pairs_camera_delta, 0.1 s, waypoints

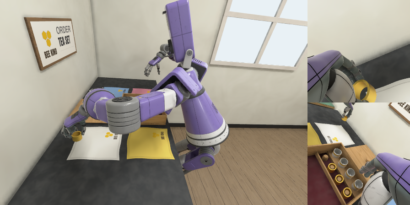R -3 -231 1155, -9 87 49, -81 22 -54, 96, tips 15 -12 123, 21 106 124, 4 106 125, -13 107 122. L -384 155 707, -10 87 48, 93 -10 36, 37, tips 15 -20 124, 24 -72 125, 6 -73 125, -10 -44 55. Base. Camera 648, 10 -87 -49

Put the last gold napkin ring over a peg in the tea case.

R: position x=-1 y=+0 z=+0 rotation rx=+0.0 ry=-0.1 rz=+0.8 thumb thumb_x=+0 thumb_y=+0 thumb_z=+0 index index_x=+0 index_y=+0 index_z=+0 middle middle_x=+0 middle_y=+0 middle_z=+0 ring ring_x=+0 ring_y=+0 ring_z=+0 | L: position x=+13 y=-8 z=+13 rotation rx=-0.6 ry=+7.9 rz=+4.4 grip=-14 thumb thumb_x=+1 thumb_y=-17 thumb_z=-3 index index_x=-1 index_y=+9 index_z=-2 middle middle_x=+0 middle_y=+10 middle_z=-3 ring ring_x=+0 ring_y=+0 ring_z=+0 | base forward=+0 left=+0 turn_left=+0.1
